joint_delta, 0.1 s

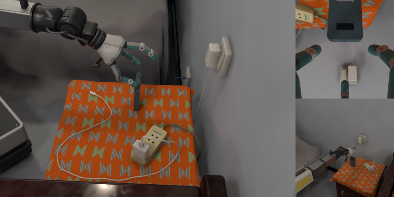R joints -37 99 108 6 -35 -68, 719 522 739, 62 54 -57, -36 84 41, 98, tips 0 -58 147, 50 29 147, -49 28 147. Torso joints 399. Camera 1221 9 1382, -45 50 -74, 69 72 6

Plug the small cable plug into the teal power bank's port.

R501500500501502498500t500500500i500500500m500500500 T528
